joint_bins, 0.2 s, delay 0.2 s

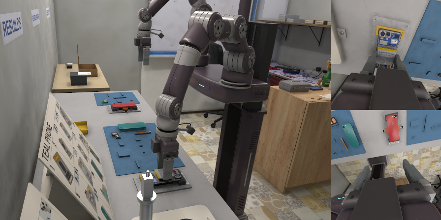R joints 8 0 15 121 0 44 -8, 345 -227 283, 0 0 -100, 0 -100 0, 94. L joints 31 44 31 78 0 27 -31, 429 407 46, 1 0 -100, 0 -100 0, 49. Torso joints 754. Base. Camera 690 1092 534, -32 -88 -35, -94 32 6

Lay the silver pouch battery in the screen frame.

128 128 128 128 128 128 128 255 128 130 128 127 128 128 128 126 128 128 128 128
